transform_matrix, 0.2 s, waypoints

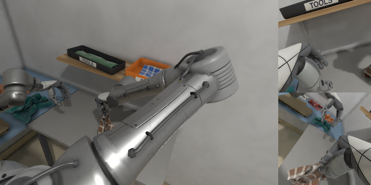R 547 -34 203, 0 0 -100, 16 99 0, 0, tips 17 41 134, 24 54 136, 8 53 136, -11 52 132. L 527 193 212, 18 -34 -92, -98 -16 -13, 42, tips 14 -22 134, 25 -80 135, 7 -80 135, -12 -80 131. Base. Camera 62 -352 752, 78 25 -57, 38 -91 13
right matrix: -0.986 0.165 0.001 0.547 0.165 0.986 0.001 -0.034 -0.001 0.001 -1.000 0.203; gripper: 0.000; thumb: 0.017 0.041 0.134; index: 0.024 0.054 0.136; middle: 0.008 0.053 0.136; ring: -0.011 0.052 0.132
left matrix: 0.105 -0.978 0.183 0.527 -0.924 -0.164 -0.344 0.193 0.367 -0.133 -0.921 0.212; gripper: 0.042; thumb: 0.014 -0.022 0.134; index: 0.025 -0.080 0.135; middle: 0.007 -0.080 0.135; ring: -0.012 -0.080 0.131
base: 0.000 0.000 0.000

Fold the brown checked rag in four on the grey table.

right matrix: -0.984 0.179 -0.007 0.547 0.179 0.984 -0.004 -0.036 0.006 -0.005 -1.000 0.220; thumb: 0.019 0.062 0.126; index: 0.021 0.040 0.130; middle: 0.006 0.045 0.132; ring: -0.011 0.051 0.132
left matrix: 0.151 -0.957 0.248 0.528 -0.889 -0.241 -0.389 0.173 0.432 -0.162 -0.887 0.215; thumb: 0.014 -0.021 0.134; middle: 0.007 -0.079 0.135
